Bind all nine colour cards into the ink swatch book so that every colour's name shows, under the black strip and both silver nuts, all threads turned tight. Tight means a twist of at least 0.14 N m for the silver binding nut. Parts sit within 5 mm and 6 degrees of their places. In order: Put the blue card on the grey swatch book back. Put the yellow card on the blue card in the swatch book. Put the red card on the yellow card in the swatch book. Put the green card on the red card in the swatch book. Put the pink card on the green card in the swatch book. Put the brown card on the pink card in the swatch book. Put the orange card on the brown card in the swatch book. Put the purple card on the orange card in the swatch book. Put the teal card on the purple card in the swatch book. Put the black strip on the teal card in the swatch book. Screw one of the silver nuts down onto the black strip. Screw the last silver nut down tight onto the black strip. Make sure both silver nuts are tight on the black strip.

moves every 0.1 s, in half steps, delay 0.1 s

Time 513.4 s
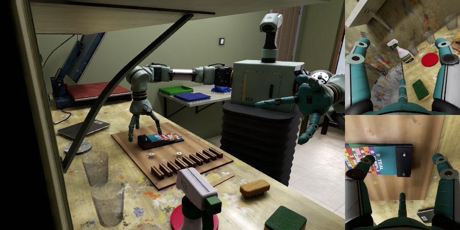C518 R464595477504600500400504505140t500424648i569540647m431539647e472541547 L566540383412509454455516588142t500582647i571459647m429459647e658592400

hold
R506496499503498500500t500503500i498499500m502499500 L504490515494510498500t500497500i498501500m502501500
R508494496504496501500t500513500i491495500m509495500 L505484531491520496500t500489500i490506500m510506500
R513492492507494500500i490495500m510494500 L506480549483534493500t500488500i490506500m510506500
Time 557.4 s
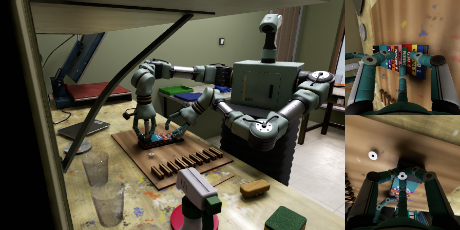C518 R469596467500600500484500599015t500485646i514506646m487508646e473535537 L496600489429570502547545576036t500526646i523487646m478488646e576579433

R503496500500658500500
R503498500500660500500i478493487m521484485
R503498500500660500500
R503496500500658500500
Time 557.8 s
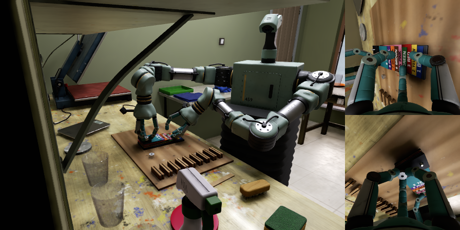C518 R469596467500600500565500576015t500485646i514507646m487508646e473538537 L496600489429570502547545576036t500526646i523487646m478488646e576579433

R503496500500658500500 Lm487504502
R501496498500658500500
R501496498500658500500e499532492
R501496498500658500500
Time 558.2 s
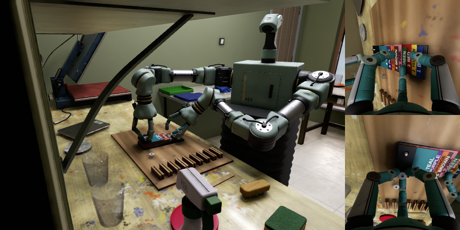C518 R469596467500600499600500500015t500485646i514507646m487508646e473542537 L496600489429570502547545576036t500526646i523487646m478487646e577579433

R501498498500658500500
R500498500500660500500i477493487m521483485
R500496500500660500500
R500496500500658500500 Lm487504503
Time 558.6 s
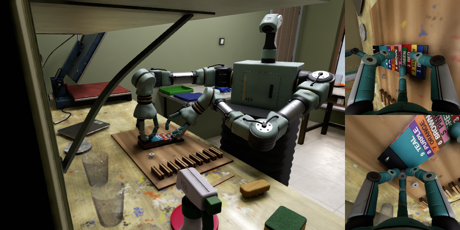C518 R469596467500600500565500424015t500485646i514507646m487508646e473547537 L496600489428570502547545576036t500525646i523487646m478487646e577579433

R500496500500658500500 Lt500509504
R500498500500640500500 Lm486503503
R500498500500598500500
Lt500510503
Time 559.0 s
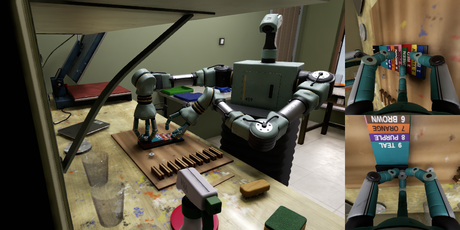C518 R469596467500600500486500401015t500485646i514507646m487508646e473552536 L496600489428570502547545576035t500525647i523487646m478487647e577579433

Ri477494487m520483485
hold
Lm486503502
Rt500514493i481492489m518486487
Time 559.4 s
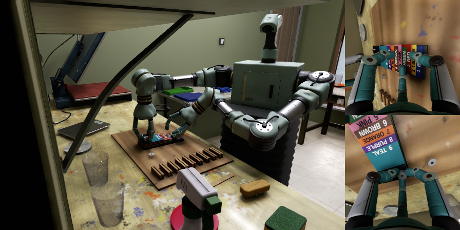C518 R469596467500600500464500407015t500485646i513508646m487508646e473553535 L496600489428570503547545576035t500525647i523487646m478487647e577579433

R500496500500498500500t500506497i491497496m508493495 Lt500511502
R500496500500496500500t500499500i501500500m499500500
R500496500500488500500t500498500i501501500m498501500 Lm485503502
R500496500500478500500t500497500i502502500m497501500
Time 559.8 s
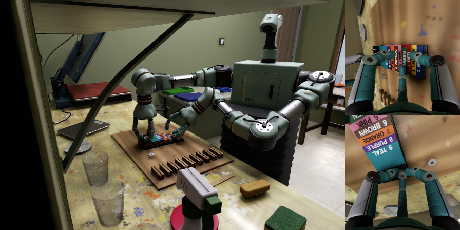C518 R469596467500600500464500407017t500483646i514507646m486508647e473553535 L496600489428570503547545576036t500525646i523487646m478487647e577579433

R500496500500442500500t500497500i502502500m497502500
R502498501500402500500
R503498500500368500500 L503516500
R503498500500352500500t500499500i502501500m498501500
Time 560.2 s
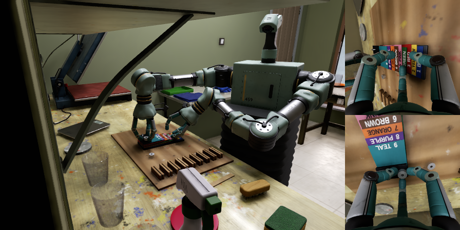C518 R469596467500600500489500401024t500480646i517509646m483510647e473551536 L496600489428570502547545576036t500525646i523487646m478487646e576579433

R503498500500346500500t500499500i502501500 Lm485502502
R502498501500344500500t500499500
R502498501500344500500t500499500i501501500
R502498501500344500500 Lt500511503
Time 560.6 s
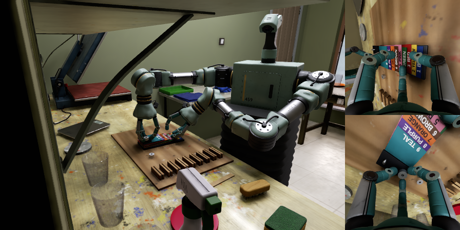C518 R469596467500600500565500424027t500479646i519510646m481511647e473546537 L496600489429570502547545576036t500525646i523487646m477487646e576579433

R503498500500344500500 Lm485502503
R503498500500344500500 L503518500
R503498500500344500500
R502498501500344500500 Lm484502503
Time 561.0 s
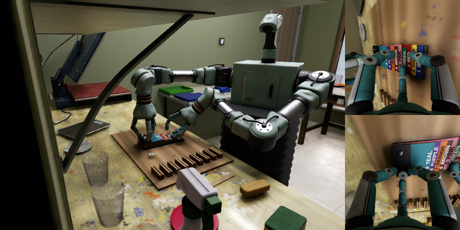C518 R469596467500600500600500499028t500478646i519511646m481511647e473542537 L496600489429570502547545576036t500525646i523487646m477487646e577579433

R502498501500344500500
R502498501500344500500
R501498498500344500500
R501498498499344502500
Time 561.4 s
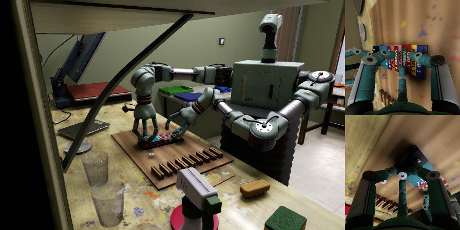C518 R469596467501600500567500575028t500478646i519511646m481511647e473538537 L496600489428570502547545576036t500525646i523487646m477487646e577579433

R503498500500344500500
R502498501500344500500
R502498501500344500500 Lt500512504
R500498500500344500500
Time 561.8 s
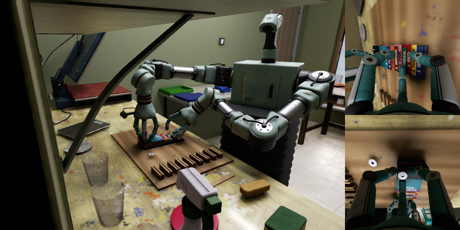C518 R469596467500600500488500599028t500478646i519511646m481511647e473535537 L496600489428570502547545576036t500525646i523487646m477487646e577579433

R500498500500342500500 Lm484502504
R503498500500342500500
R503498500500344500500
R503498500500348500500
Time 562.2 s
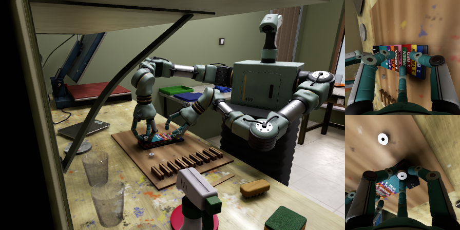C518 R469596467500600500417500555028t500478646i519511646m481511647e474531537 L496600489428570502547545576036t500525646i523487646m477487647e577579433

R500498500500382500500 L503518500m483501503
R500498500500428500500
hold
Lt500512503
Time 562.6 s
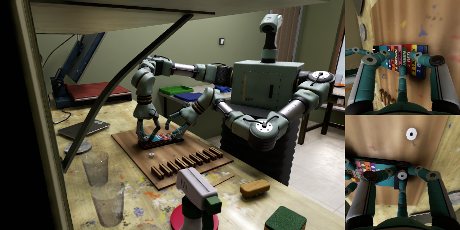C518 R469596467500600500401500489028t500478646i519511646m481511647e474529537 L496600489428570502547545576036t500525646i523487646m478487647e577579433

hold
hold
Rt500506500i495497500m506497500
Rt500505500i496498500m504498499
R502498501501502498500t500507497i490494496m510494495
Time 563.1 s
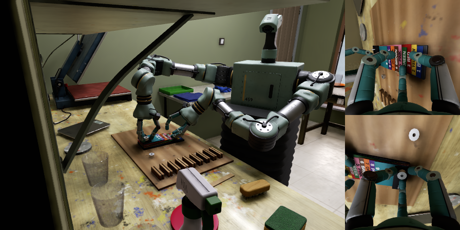C518 R469596467500600500401500485026t500479646i519511646m482511647e474529537 L496600489428570502547545576036t500525646i523487646m478487647e577579433

R502498501501504498500t500516492i479488487m521488487 Lm482500502
R502498501500510500500t500519490i477487485m524486485
R503498500500516500500i479488486m521487486
R503496500500524500500
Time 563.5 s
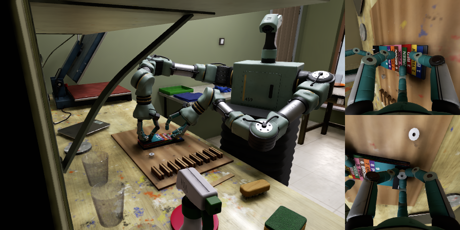C518 R469596467500600500401500487015t500483645i513507645m488508645e474529536 L496600489428570502547545576036t500525646i523487646m477487646e577579433

R503496500500536500500m519486487
R503496500500552500500t500520489i476487484m522483484
R503496500500566500500t500522487i473486481m524481481 Lt500513503
R503496500500576500500t500525485i470485477m526479477 Lm483501503
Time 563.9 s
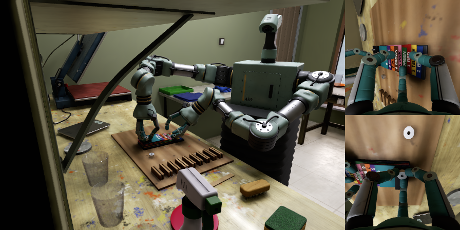C518 R469596467500600500400500504014t500484645i513507645m489509645e474530537 L496600489428570502547545576036t500525646i523487646m477487646e577579433

R503496500500582500500
R503496500499584502500
R503496500499584502500
R501496498500582500500
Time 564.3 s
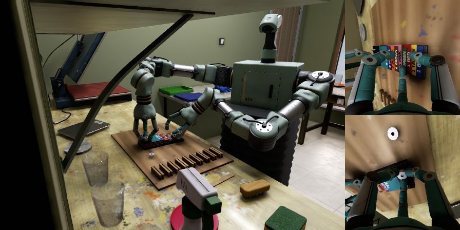C518 R469596467501600500411501545014t500484645i513507645m489509645e474531537 L496600489428570502547545576036t500525646i523487646m477487646e577579433

R501496498500582500500m525478477
R501496498500584500500
R501496498502582501500m524477477 Lm483501504
R501496498500572500500
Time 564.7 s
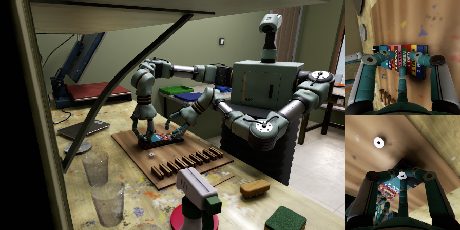C518 R469596467501600500439501579014t500484645i513506645m489510645e473533537 L496600489428570502547545576036t500525646i523487646m477487646e577579433

R501496498500560500500
R501496498500552500500
R501496498500546500500
R501496498502546501500
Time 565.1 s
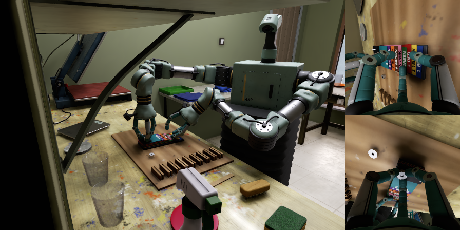C518 R469596467501600500471500596014t500484645i512507644m488508645e473534537 L496600489428570502546546576036t500526646i523487646m477487647e577579433

R501496498500544503500 Lm483500503
R501496498500544503500t500525484i472484478m525478477
R501496498499544502500
R501496498500544500500
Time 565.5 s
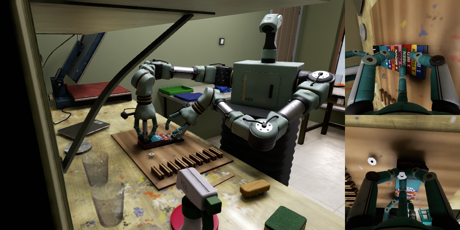C518 R469597467500600500496500600014t500484645i512507644m488508645e473535537 L496600489428570502546546576036t500526646i523487646m477487647e577579433

R500496500500544500500
R500496500500544500500
R500496500500546500500
R500496500500546500500
